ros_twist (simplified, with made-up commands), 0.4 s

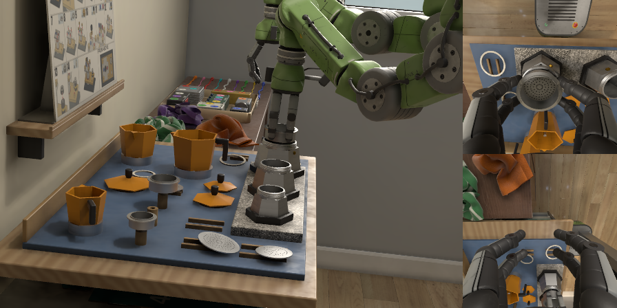R 418 -433 1020, 0 1 -100, -100 -1 0, 45, tips 19 -30 147, 18 31 146, -18 30 147, -18 -30 146. L 373 -148 956, 4 -4 -100, 0 100 -4, 54, tips 19 34 146, 18 -35 146, -18 -36 147, -18 35 146. Base. Camera 344 1445 1329, 8 -96 -26, -99 -10 8

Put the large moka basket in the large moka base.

right_twist: {linear: {x: -0.001, y: 0.000, z: 0.001}, angular: {x: 0.00, y: 0.00, z: 0.00}}
right_gripper: {position: 0.045}
right_thumb: {thumb_x: 0.000, thumb_y: 0.000, thumb_z: 0.000}
right_index: {index_x: 0.000, index_y: 0.000, index_z: 0.000}
right_middle: {middle_x: 0.000, middle_y: 0.000, middle_z: 0.000}
right_ring: {ring_x: 0.000, ring_y: 0.000, ring_z: 0.000}
left_twist: {linear: {x: -0.001, y: 0.002, z: -0.009}, angular: {x: -0.08, y: -0.06, z: 0.00}}
left_gripper: {position: 0.039}
left_thumb: {thumb_x: 0.000, thumb_y: 0.000, thumb_z: 0.000}
left_index: {index_x: 0.000, index_y: 0.000, index_z: 0.000}
left_middle: {middle_x: 0.000, middle_y: 0.000, middle_z: 0.000}
left_ring: {ring_x: 0.000, ring_y: 0.000, ring_z: 0.000}
cmd_vel: {linear: {x: 0.000, y: 0.000}, angular: {z: 0.000}}
